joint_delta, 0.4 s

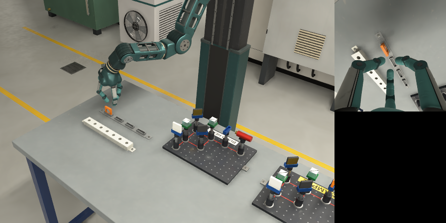R joints 15 19 81 -26 -71 -137, 513 -167 940, -1 0 -100, -55 83 1, 28, tips 0 -22 152, 19 11 152, -20 11 152. Torso joints 832. Base. Camera 1305 788 1768, -63 -51 -59, -64 77 2

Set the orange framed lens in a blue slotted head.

R526532432492536525501i500500500m500500500
